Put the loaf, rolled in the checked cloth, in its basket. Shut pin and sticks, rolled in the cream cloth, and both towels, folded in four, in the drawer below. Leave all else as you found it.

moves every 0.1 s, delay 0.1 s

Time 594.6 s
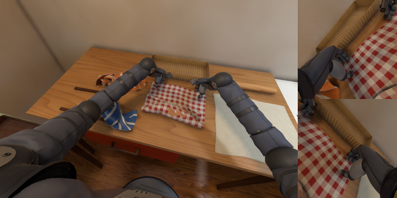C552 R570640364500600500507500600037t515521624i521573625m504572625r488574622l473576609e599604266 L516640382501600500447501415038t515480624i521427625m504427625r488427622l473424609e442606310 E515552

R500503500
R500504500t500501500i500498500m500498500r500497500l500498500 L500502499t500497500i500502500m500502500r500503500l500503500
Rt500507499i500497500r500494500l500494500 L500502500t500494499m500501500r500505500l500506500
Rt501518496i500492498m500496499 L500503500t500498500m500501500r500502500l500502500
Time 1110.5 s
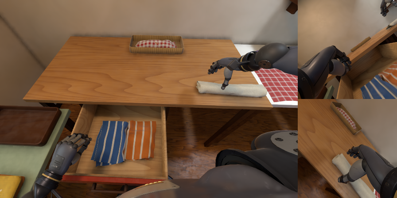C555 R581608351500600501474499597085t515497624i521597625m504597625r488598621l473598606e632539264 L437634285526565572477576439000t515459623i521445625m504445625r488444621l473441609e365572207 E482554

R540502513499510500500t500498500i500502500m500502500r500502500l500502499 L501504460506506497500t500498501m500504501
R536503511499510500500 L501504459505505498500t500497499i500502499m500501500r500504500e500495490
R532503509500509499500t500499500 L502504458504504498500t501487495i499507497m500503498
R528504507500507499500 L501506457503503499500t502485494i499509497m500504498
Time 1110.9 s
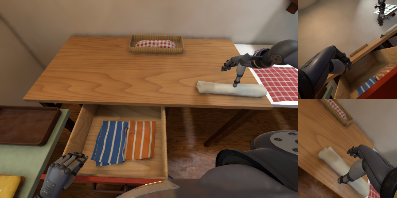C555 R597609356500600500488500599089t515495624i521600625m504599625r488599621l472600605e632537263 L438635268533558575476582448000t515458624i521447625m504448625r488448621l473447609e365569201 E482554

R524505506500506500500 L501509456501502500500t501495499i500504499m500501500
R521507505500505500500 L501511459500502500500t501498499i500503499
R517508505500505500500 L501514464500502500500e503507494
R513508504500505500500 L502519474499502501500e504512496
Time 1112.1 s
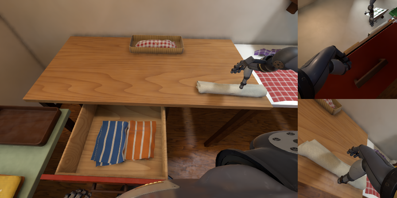C555 R611617360500600500503500600090t515494624i521600625m504599625r488600621l472600605e632538265 L440658242535561571472579446000t515457624i521447625m504449625r488449621l473447609e370584200 E482554

hold
R500503500 Lt500497499
R501507501500501500500
R501511502
R501514502500501500500
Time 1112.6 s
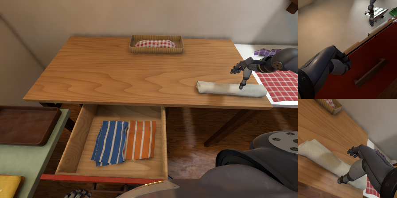C555 R611618360500600500504500600090t515494624i521600625m504599625r488600621l472600605e632539265 L440658242535561571472579445000t514457624i521447625m504449625r488449621l473447609e370584200 E482554

R501517502500502500500
R501518502500502500500i500499500
R500518502
R500519501500501500500t500501500r500499500l500499500
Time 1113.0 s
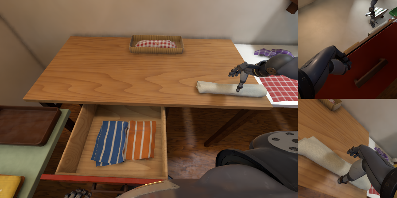C555 R611625361500600500506500600090t515494624i521599625m504599625r488600621l472600605e632541268 L440658242535561571472579445000t514457624i521447625m504449625r488449621l473447609e370584200 E482554

R501519500m500499500
R500518500i500499500
R500517500t500506501i500496501m500498500r500499500l500500501
R500516501t500501500i499500500m500499500 Lt501497499
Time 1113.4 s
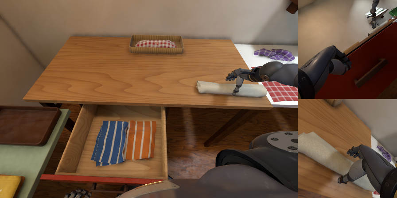C555 R611633362500600500507500600088t515495624i521598625m504599625r488599621l473599605e631545271 L440658242535561571472579445000t514457624i521447625m504449625r488449621l473447609e370584200 E482554

R500512501i499500500
R500508500
R500504499
Ri501500500
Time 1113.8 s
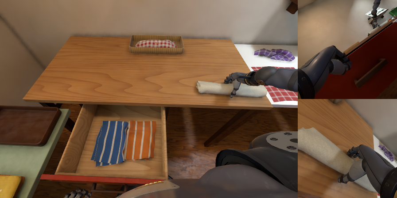C555 R611638362500600500507500600086t515497625i520597626m504598625r488598621l473598605e631547273 L440658242535561571472579445000t515457624i521447625m504449625r488449621l473447609e370584200 E482554

R500500500
hold
Rt500504500i500497500m500496500r500495500
Rt500505500i500496500m500495500r500494500
Ri500496500m500495500r500494500
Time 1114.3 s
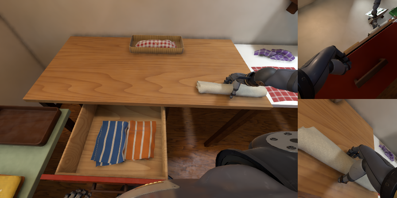C555 R611638362500600500507500600084t515497625i521596626m504597625r488597621l473598605e631547273 L440658242535561571472579445000t515457624i521447625m504449625r488449621l473447609e370584200 E482554

Rt500504500i500496500m500495500r500494500
Rt500504500i500496500m500495500r500494500
Rt500504500i500496500m500495500r500495500
Rt500504500i500496500m500495500r500495500l499503499
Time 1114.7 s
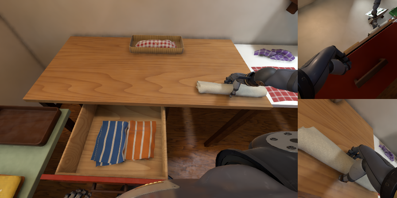C555 R611638362500600500507500600072t515503625i521591626m504590625r488588621l473598605e631547273 L440658242535561571472579445000t515457624i521447625m504449625r488449621l473447609e370584200 E482554

Rt500504500i500496500m500495500r500495500
Rt500504500i500496500m500495500r500495500l500502499
Rt500504500i500496500m500495500r500495500
Rt500504500i500496500m500495500r500495500
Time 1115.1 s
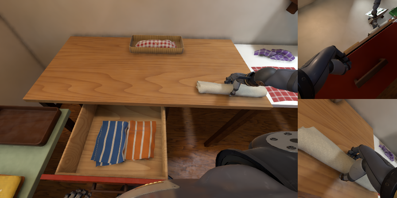C555 R611638362500600500507500600062t515508625i521586626m504584625r488583621l472601604e631547273 L440658242535561571472579445000t515457624i521447625m504449625r488449621l473447609e370584200 E482554

Rt500504500i500496500m500495500r500495500
Rt500504500i500495500m500495500r500495500
Rt500504500i500495500m500495500r500495500
Ri500495500m500495500r500495500
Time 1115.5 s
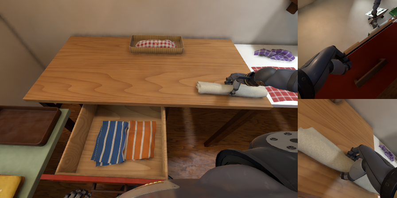C555 R611638362500600500507500600053t515512625i521581626m504579625r488577621l472601604e631547273 L440658242535561571472579445000t515457624i521447625m504449625r488449621l473447609e370584200 E482554

Ri500495500m500494500r500495500
Rt500499500i500494500r500495500
Ri500494500m500494500r500495500
Ri500493500m500494500r500495500
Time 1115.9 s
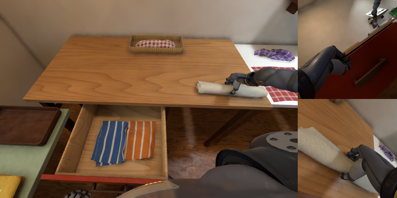C555 R611638362500600500507500600051t515510625i521576626m504576626r488574622l472601604e631547273 L440658242535561571472579445000t515457624i521447625m504449625r488449621l473447609e370584200 E482554

Rt499500500i500493500m500494500r500495500
Ri500492499m500493499r500494500
Rt500501500i500491499m500493499r500494500
Rt500501500i500491499m500493499r500494499
